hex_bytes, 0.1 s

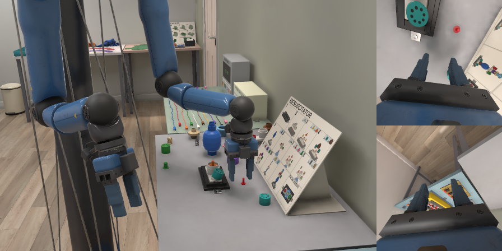R -148 445 744, 22 94 -26, 42 15 90, 52. L 151 554 1096, 0 100 0, 99 0 17, 47. Base. Camera 623, -1 33 94, 100 3 0

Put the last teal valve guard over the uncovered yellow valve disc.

8008008008008008007177338B78278048027F3804800800800
